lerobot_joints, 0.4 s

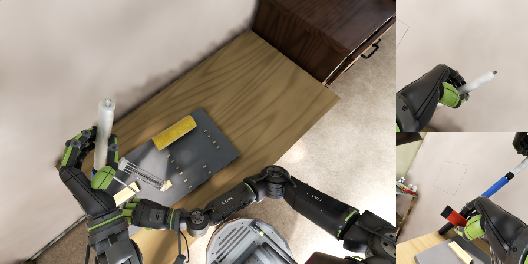R joints 56 1 -73 89 -15 -40 77, 529 235 961, 50 60 -62, 58 31 76, 25, tips 17 27 124, 21 67 126, 4 67 125, -13 65 121, -27 62 109. L joints 66 24 -24 105 23 -56 92, 613 108 1298, 61 -79 -9, -74 -53 -41, 18, tips 15 -30 124, 21 -64 125, 4 -63 125, -12 -62 122, -27 -61 109. Torso joints 362. Base. Camera 387 64 1668, 29 -25 -92, -66 -76 0
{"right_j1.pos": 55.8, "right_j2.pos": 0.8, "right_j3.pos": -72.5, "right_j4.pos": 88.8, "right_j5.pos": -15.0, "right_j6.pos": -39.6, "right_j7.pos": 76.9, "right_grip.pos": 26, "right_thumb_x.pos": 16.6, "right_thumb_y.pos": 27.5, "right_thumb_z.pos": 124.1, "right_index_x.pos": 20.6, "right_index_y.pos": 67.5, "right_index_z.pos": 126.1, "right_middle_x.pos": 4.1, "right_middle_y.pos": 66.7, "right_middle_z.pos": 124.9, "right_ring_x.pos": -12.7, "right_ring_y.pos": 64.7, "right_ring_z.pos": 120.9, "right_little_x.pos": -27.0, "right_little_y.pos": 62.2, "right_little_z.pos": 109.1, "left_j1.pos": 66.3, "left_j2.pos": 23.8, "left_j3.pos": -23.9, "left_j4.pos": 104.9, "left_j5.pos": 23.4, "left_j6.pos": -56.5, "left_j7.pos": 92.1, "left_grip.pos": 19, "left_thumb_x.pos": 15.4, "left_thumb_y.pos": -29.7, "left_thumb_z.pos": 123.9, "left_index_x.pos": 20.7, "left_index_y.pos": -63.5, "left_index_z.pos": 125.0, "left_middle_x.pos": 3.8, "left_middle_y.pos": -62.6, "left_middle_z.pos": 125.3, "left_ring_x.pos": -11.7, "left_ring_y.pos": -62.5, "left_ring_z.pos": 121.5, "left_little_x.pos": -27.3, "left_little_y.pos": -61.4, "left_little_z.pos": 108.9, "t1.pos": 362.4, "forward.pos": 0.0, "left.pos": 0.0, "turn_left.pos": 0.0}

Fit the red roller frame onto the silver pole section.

{"right_j1.pos": 60.2, "right_j2.pos": 6.3, "right_j3.pos": -72.8, "right_j4.pos": 97.8, "right_j5.pos": -8.7, "right_j6.pos": -47.8, "right_j7.pos": 73.6, "right_grip.pos": 10, "right_thumb_x.pos": 14.6, "right_thumb_y.pos": 65.5, "right_thumb_z.pos": 107.1, "right_index_x.pos": 20.5, "right_index_y.pos": 41.2, "right_index_z.pos": 116.7, "right_middle_x.pos": 4.1, "right_middle_y.pos": 56.7, "right_middle_z.pos": 120.9, "right_ring_x.pos": -11.9, "right_ring_y.pos": 60.6, "right_ring_z.pos": 119.7, "right_little_x.pos": -27.0, "right_little_y.pos": 62.2, "right_little_z.pos": 109.2, "left_j1.pos": 65.8, "left_j2.pos": 23.8, "left_j3.pos": -24.1, "left_j4.pos": 105.0, "left_j5.pos": 23.1, "left_j6.pos": -56.6, "left_j7.pos": 92.1, "left_grip.pos": 4, "left_thumb_x.pos": 14.6, "left_thumb_y.pos": -63.8, "left_thumb_z.pos": 108.9, "left_index_x.pos": 20.5, "left_index_y.pos": -45.4, "left_index_z.pos": 118.7, "left_middle_x.pos": 4.5, "left_middle_y.pos": -50.6, "left_middle_z.pos": 119.5, "left_ring_x.pos": -11.3, "left_ring_y.pos": -58.4, "left_ring_z.pos": 120.2, "left_little_x.pos": -27.5, "left_little_y.pos": -60.0, "left_little_z.pos": 108.6, "t1.pos": 363.8, "forward.pos": 0.0, "left.pos": 0.1, "turn_left.pos": 0.0}
